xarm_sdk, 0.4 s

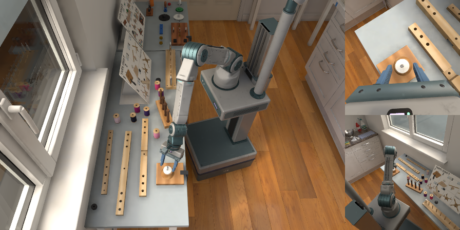R 540 403 846, 32 32 -89, 70 -71 0, 58. Base. Camera 701 989 2065, -18 -58 -79, -96 29 0
arm.set_servo_cartesian([540.4, 402.9, 845.8, -179.9, -26.8, 44.5])
arm.set_gripper_position(447)
base.move(0.0, 0.0, 0.0)

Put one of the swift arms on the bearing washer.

arm.set_servo_cartesian([546.9, 338.1, 861.7, -179.9, -26.5, 53.6])
arm.set_gripper_position(542)
